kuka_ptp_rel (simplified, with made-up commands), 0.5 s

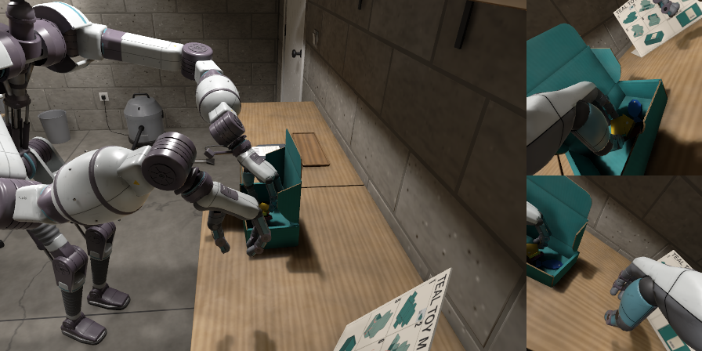R joints 72 32 -18 71 47 -80 -14, 910 -393 1029, 1 -1 -100, 94 34 1, 35, tips 22 30 153, 30 86 154, 5 85 154. L joints 100 19 -97 78 43 -49 63, 887 -78 921, 13 -4 -99, -95 28 -14, 33, tips 22 -31 153, 30 -87 155, 6 -81 154. Torso joints 501. Base. Camera 1114 -966 1568, -22 83 -51, 97 26 1

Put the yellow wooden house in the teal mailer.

R: PTP_REL {A1 0.04, A2 -0.07, A3 -0.03, A4 -0.37, A5 0.02, A6 0.14, A7 -0.18}
R: GRIP(34.8)
L: PTP_REL {A1 -1.14, A2 -0.77, A3 -0.23, A4 -1.92, A5 0.45, A6 0.94, A7 -1.00}
L: GRIP(17.6)
L: SET_middle({middle_x -0.1, middle_y 1.0, middle_z 0.1})
